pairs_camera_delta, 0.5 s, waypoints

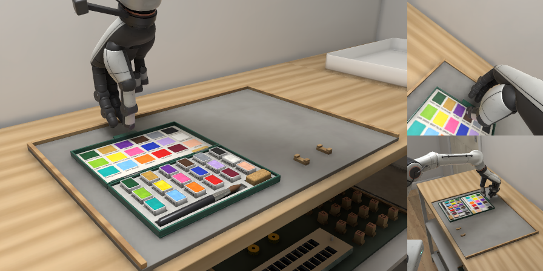R -156 -35 778, 12 96 26, -61 -14 78, 21, tips 22 45 177, 34 88 178, 9 88 178, -14 57 94, -30 55 85. Base. Camera 339, -1 -91 -41

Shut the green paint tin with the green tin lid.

position x=+2 y=+22 z=+8 rotation rx=+0.2 ry=+0.5 rz=-0.3 grip=+1 thumb thumb_x=+0 thumb_y=-1 thumb_z=+0 middle middle_x=+0 middle_y=-1 middle_z=+0 ring ring_x=+0 ring_y=+1 ring_z=-1 little little_x=+0 little_y=+0 little_z=+0
